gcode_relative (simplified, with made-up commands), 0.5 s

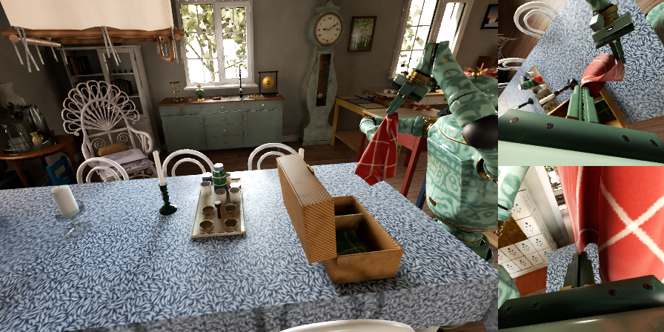R 424 89 236, -6 96 -28, 100 6 0, 2. L 485 112 462, 35 -25 -90, -74 52 -43, 1. Base. Camera 857 1073 683, 16 -88 -44, -99 -17 -3

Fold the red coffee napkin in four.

T1 G91 G1 X4.7 Y-34.6 Z2.3 A-7.9 B-2.7 C0.1 S0.0
T2 G91 G1 X-7.4 Y0.5 Z-7.0 A0.3 B1.5 C5.6 S0.0
